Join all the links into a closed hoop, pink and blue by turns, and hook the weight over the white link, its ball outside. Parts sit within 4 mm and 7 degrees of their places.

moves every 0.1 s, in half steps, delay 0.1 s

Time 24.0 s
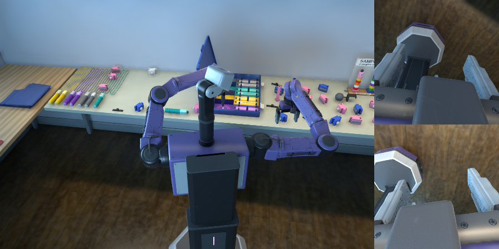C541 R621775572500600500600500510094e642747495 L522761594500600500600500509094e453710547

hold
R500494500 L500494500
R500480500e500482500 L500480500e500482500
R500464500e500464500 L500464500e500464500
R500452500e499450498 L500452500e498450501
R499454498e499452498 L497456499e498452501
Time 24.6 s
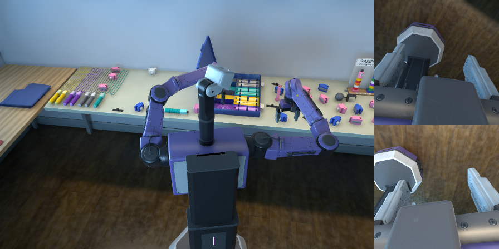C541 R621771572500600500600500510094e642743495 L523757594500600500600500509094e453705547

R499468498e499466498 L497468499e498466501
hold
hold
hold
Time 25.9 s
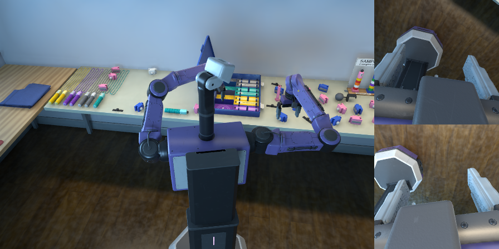C541 R621766572500600500600500510094e642739495 L522754596496600509598503518094e453700546

L495512526536472505500
L496512527542468503500e501480487
L497512531547468498500e500476483
L501510534551468492500e500474483
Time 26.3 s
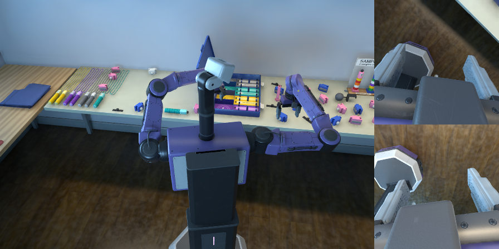C541 R621766572500600500600500510094e642739495 L521756600490596528594500535094e453697545

L504510537553472487500e497474482
L509510537554476478500e497474482
R498500501 L513512538553484472500e496474480
L519514536553492466500e495472478
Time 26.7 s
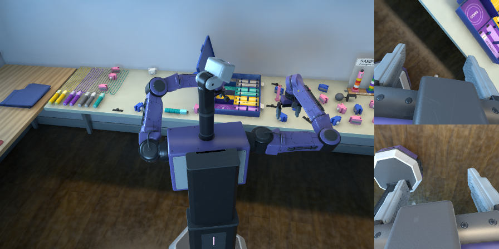C541 R621766572500600500600500510094e642739495 L522758607490584554587480546094e453693542

L521518530546500460500e497472475
L520526524537510457500e496470474
L516536513525518455500e497468471
L505546502513524458500e498468468
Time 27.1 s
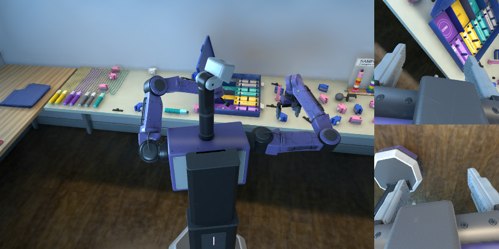C541 R621767572500600500600500510094e642739495 L525761612507567573579451537094e452688537

L490558485500526461500e497468467
L470568469485524469500e499468466
L447576454471520477500e499468466
L426580444461514483500e500468463
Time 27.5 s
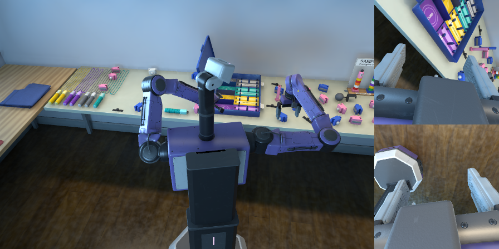C541 R621766572500600500600500510094e642739495 L523770610531563571572435526094e452683532

L404582433451508492500e502470462
L385582423446498500500
L369576415443490508500e508472460
L358566410442484512500e510474461
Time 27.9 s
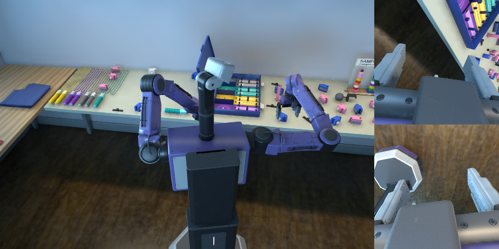C541 R621766572500600500600500510094e642739495 L507784599537578551570441540094e452678526

L351556409443478519500e508476462
L351544407444472522500e510480466
L356534409450468525500e511482468
L364522414455468527500e510484470
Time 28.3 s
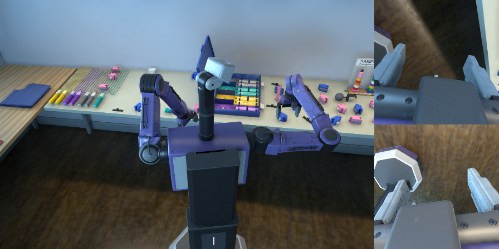C541 R621766572500600500600500510094e642739495 L484793584524593528568463564094e452674520

L377514420461470526500e509488475
L394506429467472524500e508490477
L411502439472476522500e508492482
L430498450479480517500e507494486
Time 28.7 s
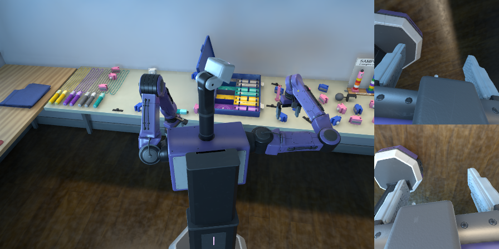C541 R621766572500600500600500510094e642739495 L464795570508599509559488580094e453672516

L451498464484484513500e507496491
L472498479490490508500e504498494
L485498491e504500499
Le502500499
